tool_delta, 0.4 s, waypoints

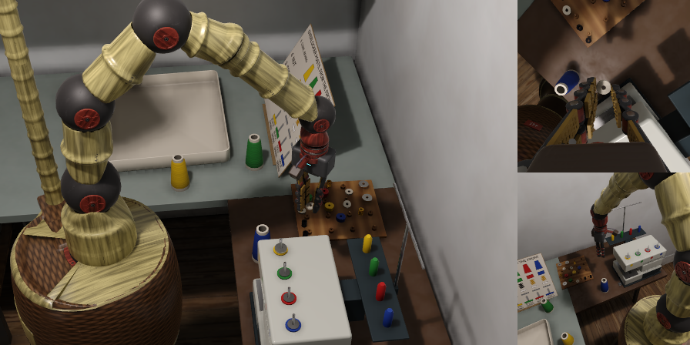R 127 1289 1261, -1 100 1, 86 1 -51, 22. Base. Camera 1521, 0 69 73, 100 0 0

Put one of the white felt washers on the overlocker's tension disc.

R372503435500499532498 B500500500
